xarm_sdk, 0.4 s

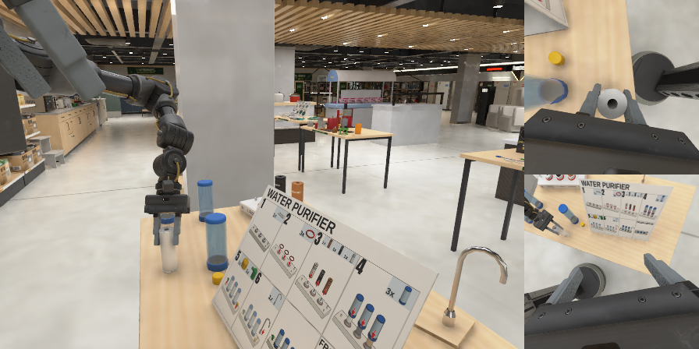R 538 -121 485, 21 46 -86, 91 -42 0, 110. L 361 318 92, 13 -44 -89, -96 -28 0, 38. Base. Camera 797 -376 480, -24 94 -26, 97 24 0
right.set_servo_cartesian([538.3, -121.0, 485.3, 179.9, -30.4, 65.2])
right.set_gripper_position(850)
left.set_servo_cartesian([361.4, 318.1, 91.8, 180.0, -27.3, -73.7])
left.set_gripper_position(295)
base.move(0.0, 0.0, 0.0)

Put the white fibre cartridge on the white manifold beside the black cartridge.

left.set_servo_cartesian([367.6, 335.4, 116.1, 178.7, -25.8, -69.3])
left.set_gripper_position(172)
